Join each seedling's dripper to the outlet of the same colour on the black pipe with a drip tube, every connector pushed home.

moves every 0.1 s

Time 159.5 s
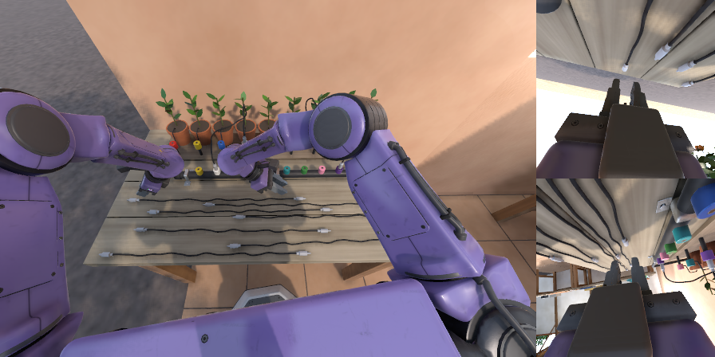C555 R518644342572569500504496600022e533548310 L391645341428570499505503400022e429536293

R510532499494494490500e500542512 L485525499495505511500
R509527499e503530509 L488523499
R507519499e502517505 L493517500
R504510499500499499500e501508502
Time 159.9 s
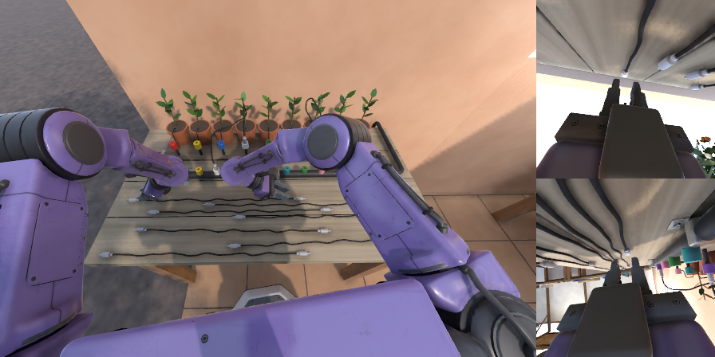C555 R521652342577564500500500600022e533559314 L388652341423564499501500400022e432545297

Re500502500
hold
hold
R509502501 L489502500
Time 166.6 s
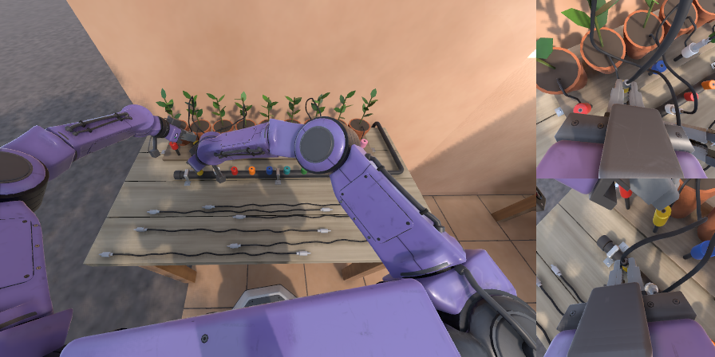C555 R435641368447576537557500582012e529560312 L428633397539576552580500440012e404559291

R501508500 L501508500
R500506500 L500506500
R500506500 L500506500
R500506500 L500506500
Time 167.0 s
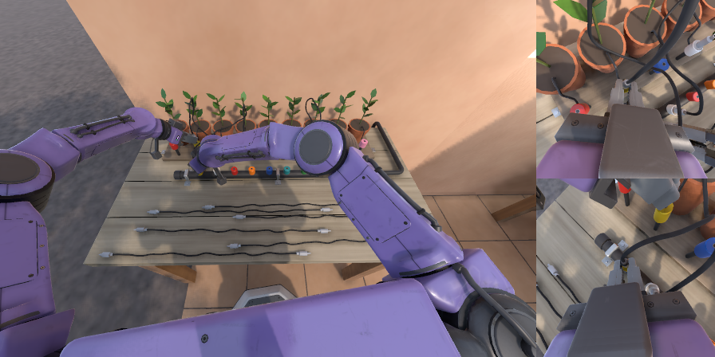C555 R435643368447576537558500582012e529562312 L428636397539577551580500440012e404560291

R500507500500500499500 L500507500
R500509500 L500509500
R500512500 L500512500499500501500
R500515500499500498500 L500516500498500501500
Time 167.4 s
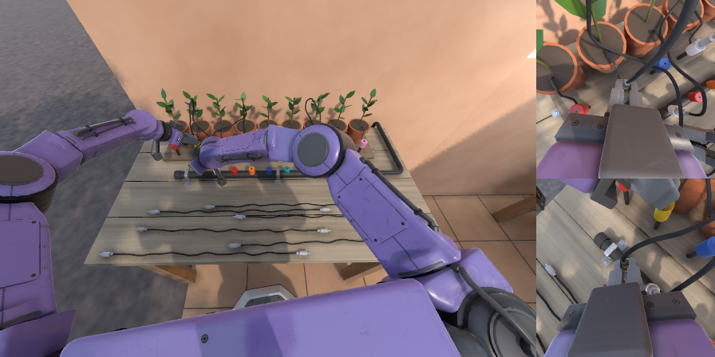C555 R435645369447576537558500582012e528564313 L428637397539576552580500440012e404562292

R500516500498500497500 L500519499496501502500
R500518500 L500521499
R500519500 L500522499495501502500
R500520500497500496500 L500523499
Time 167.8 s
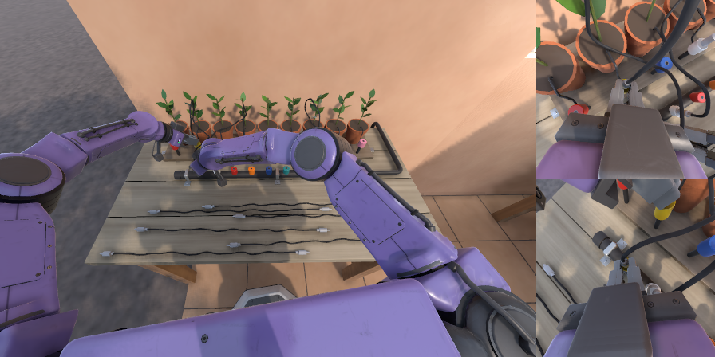C554 R434646370447576538558499582012e526566314 L428638399538576552580501440012e404563294

L500524499
R499517501 L499523499495501502500
L499523499
hold
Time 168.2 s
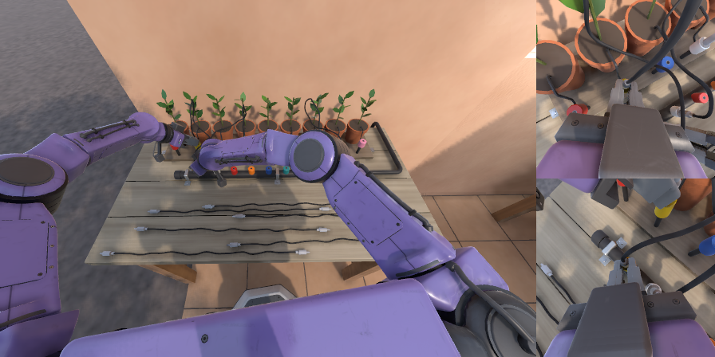C554 R434647370448577538558499581012e526567314 L427639399538576552580501440012e404564295

hold
R500509500498499499500 L500510499497501500500
R500503500499499500500 L500502499498501499500
R500500500 L500499499
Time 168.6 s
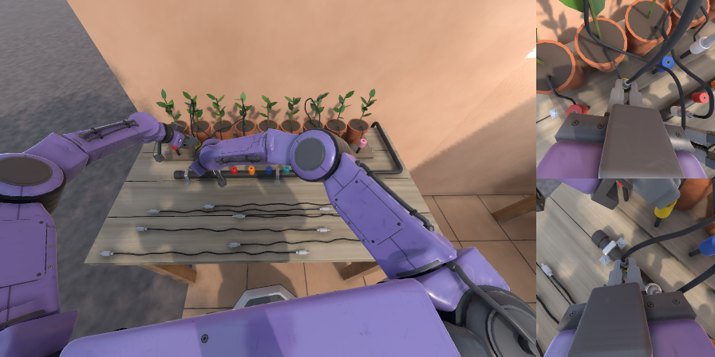C555 R434647369448577537558500582012e527566313 L428639398538576552580501440012e404563293

R500499500500500500518 L500498499499501499518
R500498500
hold
hold
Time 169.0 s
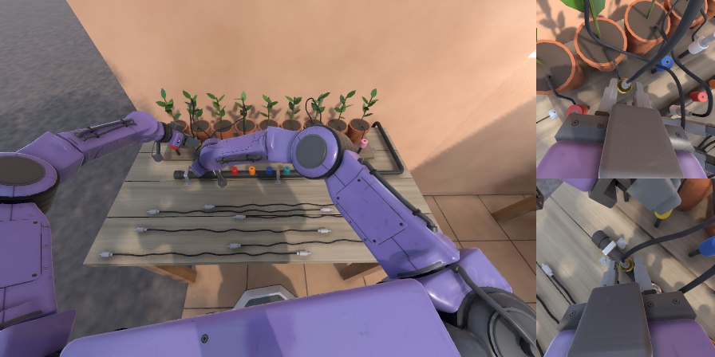C555 R435646368448577537558500582030e528564312 L428638397539576551580500440030e404562292

R501499499 L500498499
R505495497 L497494497
R508489494 L494489493
R512482491 L491483488
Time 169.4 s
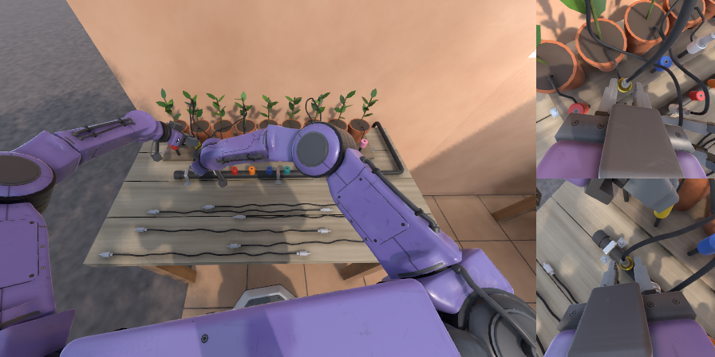C555 R436645368448577537558500582030e528561311 L428637396539576551580500440030e403561291

R514480490 L490480486
R512484492 L492484488
hold
hold
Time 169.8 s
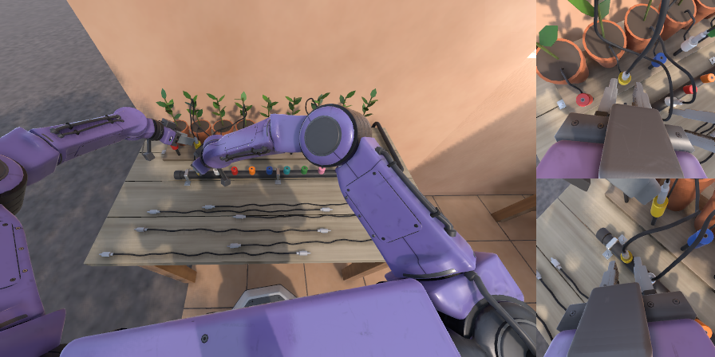C555 R439640365448576537558500582030e530552311 L425632393539576552580500440030e400556288

R501500500
hold
hold
R506494496e507493501 L494488491500500501500
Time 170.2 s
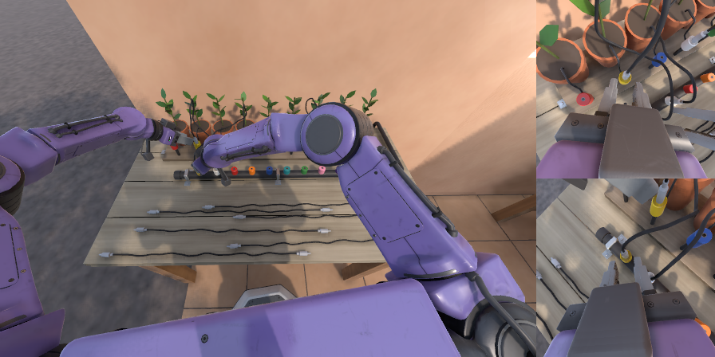C555 R440640365448577537558500582030e530552310 L425632392539576551580500440030e400556287

R514488492500499498500e513483500 L488476481499501502500
R528482488498497492500e525476503 L481464468496503507500
R536479483497495486500e531476504 L480460460493505512500e490457472
R531483485497495487500e527483505 L485469466493505511500e490471477
